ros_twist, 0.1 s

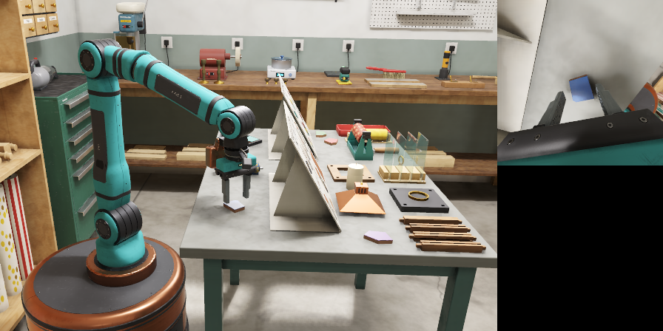R 383 -420 42, 0 0 -100, -97 -25 0, 57. Base. Camera 1 -1573 600, 32 88 -36, 94 -34 2

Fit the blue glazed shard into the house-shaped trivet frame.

twist: {linear: {x: 0.000, y: -0.001, z: -0.050}, angular: {x: 0.00, y: 0.00, z: 0.00}}
gripper: {position: 0.053}
cmd_vel: {linear: {x: 0.000, y: 0.000}, angular: {z: 0.00}}
